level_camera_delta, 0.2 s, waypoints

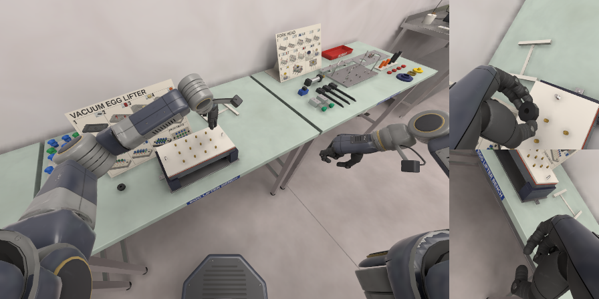R 360 482 313, 0 100 1, -91 -1 42, 7, tips 17 31 107, 18 63 108, 7 43 74, -10 40 66, -21 39 59. L -47 450 477, -1 100 0, -9 0 -100, 22, tips 15 -29 124, 23 -66 125, 6 -65 125, -10 -43 56, -22 -42 51. Base. Head 0 52. Camera 675, 0 79 61, 100 0 0

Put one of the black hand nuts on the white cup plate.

R499500501500500500500t500500500i500500500m500500500r500500500l500500500 L499501501500500500485t501489497i499509498m500504498r500500500l500500500 B473473500 E500499
